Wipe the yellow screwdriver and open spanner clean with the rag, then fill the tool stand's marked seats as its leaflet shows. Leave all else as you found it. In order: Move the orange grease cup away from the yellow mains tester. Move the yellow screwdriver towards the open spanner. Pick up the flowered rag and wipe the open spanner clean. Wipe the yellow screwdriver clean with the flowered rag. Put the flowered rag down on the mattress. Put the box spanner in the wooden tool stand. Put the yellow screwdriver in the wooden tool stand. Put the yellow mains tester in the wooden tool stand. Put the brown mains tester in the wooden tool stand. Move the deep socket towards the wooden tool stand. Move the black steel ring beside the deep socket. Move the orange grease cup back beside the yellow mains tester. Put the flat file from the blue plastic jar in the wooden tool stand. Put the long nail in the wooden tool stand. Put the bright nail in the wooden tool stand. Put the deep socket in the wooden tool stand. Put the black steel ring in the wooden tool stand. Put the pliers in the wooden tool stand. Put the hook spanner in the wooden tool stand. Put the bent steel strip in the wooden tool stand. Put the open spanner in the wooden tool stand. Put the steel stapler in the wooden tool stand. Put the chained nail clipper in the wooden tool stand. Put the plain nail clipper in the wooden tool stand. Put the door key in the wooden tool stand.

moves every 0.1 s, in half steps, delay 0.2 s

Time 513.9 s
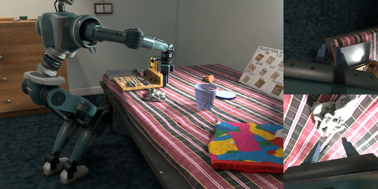C520 R535626617500600500526500597064e489550560 L402608776524594525597479488028e315562756

B485464490
B485463489
B484462489
B484462489
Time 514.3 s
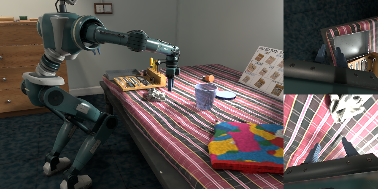C520 R541626597500600500529500596064e493550540 L413608760524594524597479485028e326562742

B484462489
B484463489
B484464490
B485465490
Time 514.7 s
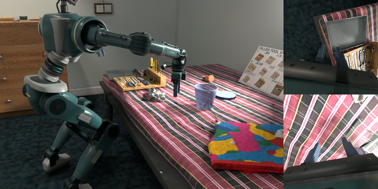C520 R546626574500600500532500595064e497550519 L424608741525594523596479481028e336562727

B486466490
B487468491
B488471492
B489473493
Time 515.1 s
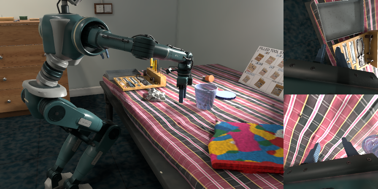C520 R550626553500600500535500594064e499550501 L433608724526594522595479478028e345562713

B490476493
B491479494
B492482495
B493485496
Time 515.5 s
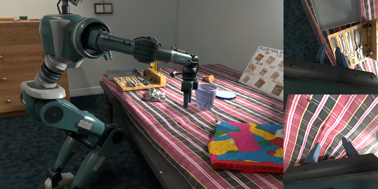C520 R553626538500600500537500593064e501550487 L440608711526594522595479476028e351562703

B495488496
B497492497
hold
B500498500
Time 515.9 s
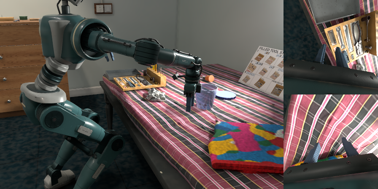C520 R554626530500600500538500592064e501550481 L443608705527594522595479475028e353562698

B499497499
B498493498
B497489497
B497486497
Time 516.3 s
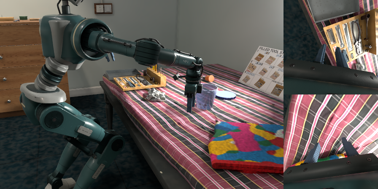C520 R555626528500600500539500592064e502550478 L444608703527594521594479475028e355562696

B496483496
B495479494
B494476493
B493474493
